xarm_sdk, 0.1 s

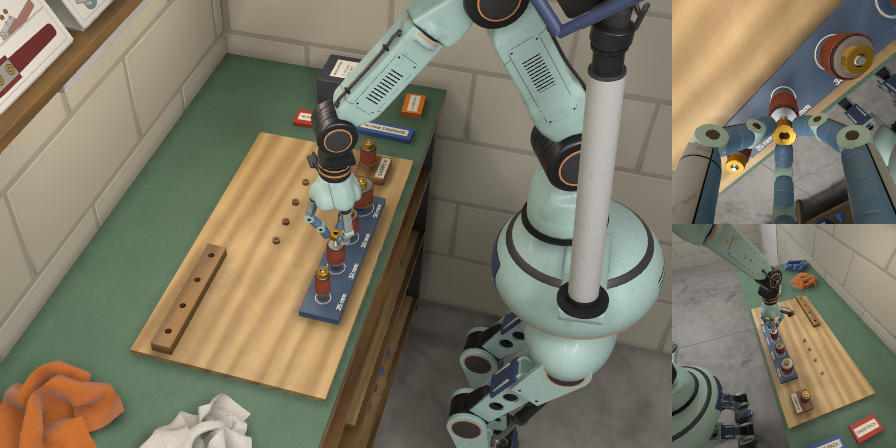R 377 166 127, -1 0 -100, -97 -25 1, 18, tips 0 -17 146, 15 9 146, -15 9 146. Base. Camera 49 1290 1268, 20 -69 -69, -96 -28 0
arm.set_servo_cartesian([376.8, 165.6, 127.0, 179.4, -0.1, -75.7])
arm.set_gripper_position(110)
arm.move_thumb(0.0, -16.8, 145.8)
arm.move_index(15.0, 8.7, 145.9)
arm.move_middle(-15.2, 8.7, 145.7)
base.move(0.0, 0.0, 0.0)

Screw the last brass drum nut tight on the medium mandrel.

arm.set_servo_cartesian([376.8, 165.6, 118.0, 179.5, -0.1, -75.7])
arm.set_gripper_position(22)
arm.move_thumb(0.0, -6.9, 140.9)
arm.move_index(2.0, 1.7, 138.9)
arm.move_middle(-2.2, 1.5, 138.6)
base.move(0.1, 0.2, 0.0)
